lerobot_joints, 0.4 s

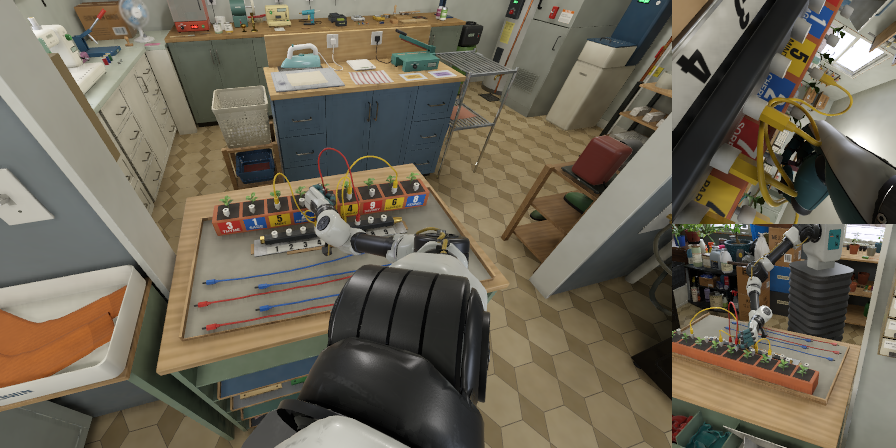R joints -18 53 67 -59 -36 50, 343 -732 112, 0 -98 -21, 100 0 2, 0, tips 12 38 105, 19 55 110, 7 45 63, -10 44 56, -22 42 50. Torso joints 438. Base. Head -66 45. Camera 22 -78 704, 28 -65 -71, -92 -40 0
{"j1.pos": -17.9, "j2.pos": 52.6, "j3.pos": 66.5, "j4.pos": -59.1, "j5.pos": -35.9, "j6.pos": 49.7, "grip.pos": 0, "thumb_x.pos": 12.2, "thumb_y.pos": 37.8, "thumb_z.pos": 105.1, "index_x.pos": 18.6, "index_y.pos": 55.0, "index_z.pos": 109.8, "middle_x.pos": 6.5, "middle_y.pos": 45.3, "middle_z.pos": 62.8, "ring_x.pos": -10.5, "ring_y.pos": 43.7, "ring_z.pos": 55.5, "little_x.pos": -22.2, "little_y.pos": 42.5, "little_z.pos": 50.4, "t1.pos": 438.3, "forward.pos": 0.0, "left.pos": 0.0, "turn_left.pos": 0.0, "pan.pos": -66.3, "tilt.pos": 45.0}

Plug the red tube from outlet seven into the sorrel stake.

{"j1.pos": -19.2, "j2.pos": 53.7, "j3.pos": 68.4, "j4.pos": -56.9, "j5.pos": -36.9, "j6.pos": 48.3, "grip.pos": 0, "thumb_x.pos": 20.4, "thumb_y.pos": 59.6, "thumb_z.pos": 91.3, "index_x.pos": 23.9, "index_y.pos": 32.0, "index_z.pos": 91.3, "middle_x.pos": 6.5, "middle_y.pos": 44.6, "middle_z.pos": 62.5, "ring_x.pos": -10.6, "ring_y.pos": 43.9, "ring_z.pos": 55.4, "little_x.pos": -21.8, "little_y.pos": 42.5, "little_z.pos": 50.5, "t1.pos": 438.1, "forward.pos": 0.0, "left.pos": 0.0, "turn_left.pos": 0.0, "pan.pos": -66.2, "tilt.pos": 45.0}
